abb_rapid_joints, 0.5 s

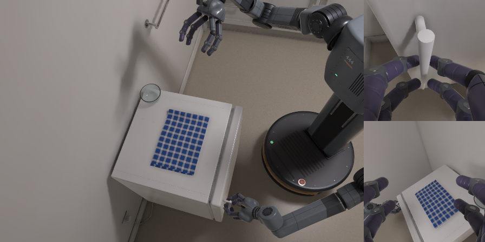R joints 8 53 41 115 -95 88 -87, 562 -406 845, 78 37 -50, 26 -93 -27, 110, tips 22 -68 176, 22 61 176, -22 61 176, -22 -61 176. L joints 19 20 -20 60 -112 50 -160, 713 108 209, 39 -57 -72, -82 -57 0, 10, tips 22 14 176, 22 -15 176, -22 -15 176, -22 15 176. Torso joints 717. Camera 854 271 1741, -9 -42 -90, -87 47 -13
T_ROB_R: MoveAbsJ [7.8,53.0,41.4,115.0,-95.0,88.1,-87.2], vmax, fine, tool0;
T_ROB_R: g_MoveTo 109.7;
T_ROB_R: Set_thumb [22.1,-67.6,176.3];
T_ROB_R: Set_index [22.1,61.3,176.3];
T_ROB_R: Set_middle [-22.1,61.3,176.3];
T_ROB_R: Set_ring [-22.1,-61.4,176.3];
T_ROB_L: MoveAbsJ [18.7,19.8,-20.5,59.7,-112.0,49.9,-159.8], vmax, fine, tool0;
T_ROB_L: g_MoveTo 10.0;
T_ROB_L: Set_thumb [22.1,14.4,175.9];
T_ROB_L: Set_index [22.1,-14.8,176.2];
T_ROB_L: Set_middle [-22.1,-14.8,176.2];
T_ROB_L: Set_ring [-22.1,14.8,176.2];
Set_torso [717.3];

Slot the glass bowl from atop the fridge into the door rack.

T_ROB_R: MoveAbsJ [3.2,54.7,37.7,111.0,-100.9,86.1,-98.0], vmax, fine, tool0;
T_ROB_R: g_MoveTo 74.2;
T_ROB_R: Set_thumb [22.1,-50.9,176.3];
T_ROB_R: Set_index [22.1,39.5,176.3];
T_ROB_R: Set_middle [-22.1,39.5,176.3];
T_ROB_R: Set_ring [-22.1,-39.5,176.3];
T_ROB_L: g_MoveTo 0.0;
T_ROB_L: Set_thumb [22.1,7.7,174.9];
T_ROB_L: Set_index [22.1,-5.9,174.3];
T_ROB_L: Set_middle [-22.1,-5.9,174.3];
T_ROB_L: Set_ring [-22.1,5.9,174.3];
